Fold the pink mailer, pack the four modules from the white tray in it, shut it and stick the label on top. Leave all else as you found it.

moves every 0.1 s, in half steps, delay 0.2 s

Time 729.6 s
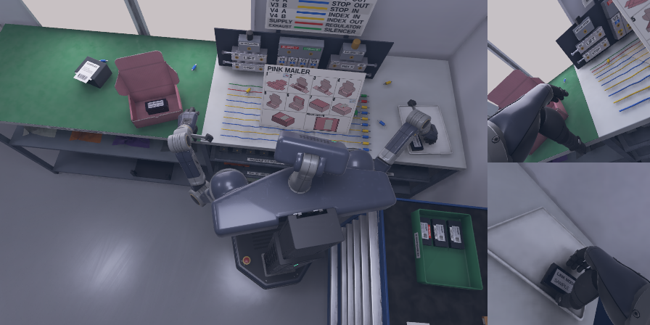C567 R697815414500600500599500512061t515508624i521583625m504583625r488584622l472586609e631809361 L444787415502596527496527404096t514512623i521394624m504394625r488393622l472397603e452814348

Rt500513500i500495500m500495500r500495500l500495500
Rt501502500m500501500r500497500l500498500
R504512498t501512499i500495499m500498500r500495500l500495500
Rt502522496i500485497m500493499
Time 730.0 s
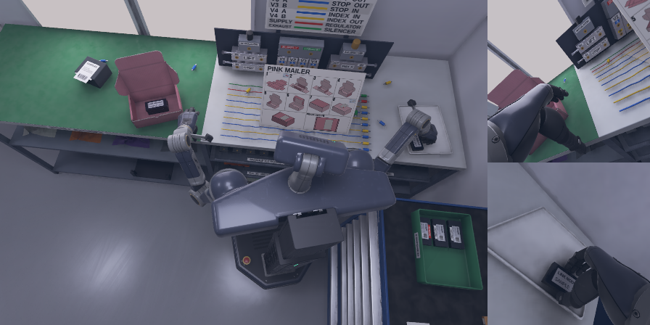C567 R696816414499600500599501512044t515515624i521574625m504574625r488574622l473575609e631809361 L444787415502596527496527404096t514512623i521394624m504394625r488393622l472397603e452814348

Rt503538489i499479495m500489497
Rt503538488i499479494r500493498
Rt503539488i499477494m500488497l500496500
Rt502535490i500477494
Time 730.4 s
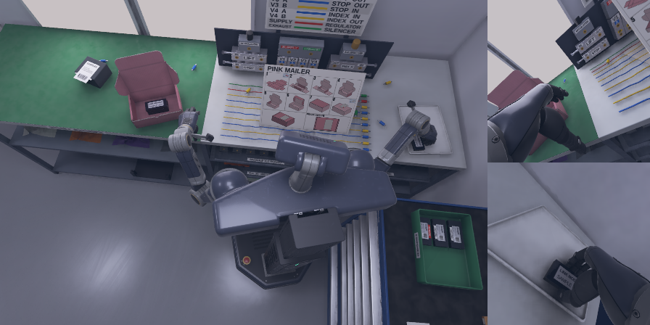C567 R697817414500600500599500512040t516517624i521572625m504572625r488572622l473571609e630810360 L445787415502596527496527404096t514512623i521394624m504394625r488393622l472397603e452814348

Rt501530492i500481495m500490497r500495499
Rt500524495i500485497m500492498r500496499
R500494498t499516497i500489498m500495499r500497499e506496496
R500476498t498511498i500492498m500497499r500498499e516490500
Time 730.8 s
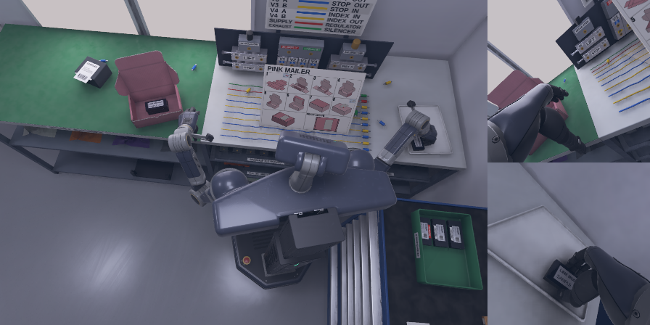C567 R697817414500600500599500512040t516517624i521572625m504571625r487570622l473567609e630810360 L445787415502596527496527404096t514512623i521394624m504394625r488393622l472397603e452814348

R500452496t498508499i500493499e522482508
R500430490t498507499i500495499m500498499r500499500e530474511
R502418482502500498500t499511499i500494499
R501416466502506482500t500517497i500492498m500497499
